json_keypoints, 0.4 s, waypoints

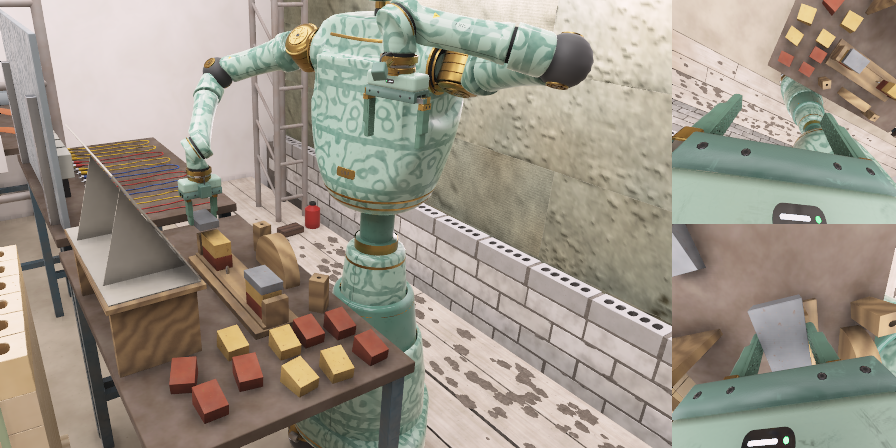R 321 -383 133, 0 0 -100, -97 25 0, 58. L 317 263 504, 0 0 -100, 0 -100 0, 110. Base. Camera 1200 895 800, -69 -60 -41, -67 75 2
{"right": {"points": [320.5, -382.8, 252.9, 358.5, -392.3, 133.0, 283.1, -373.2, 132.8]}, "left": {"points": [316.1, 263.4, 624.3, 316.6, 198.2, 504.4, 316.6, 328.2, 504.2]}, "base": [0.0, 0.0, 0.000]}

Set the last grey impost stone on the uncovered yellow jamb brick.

{"right": {"points": [326.7, -327.1, 248.3, 361.1, -336.1, 128.3, 292.7, -318.1, 128.2]}, "left": {"points": [316.6, 264.0, 623.8, 316.8, 198.8, 503.9, 316.7, 328.8, 503.7]}, "base": [0.1, 0.0, 0.001]}
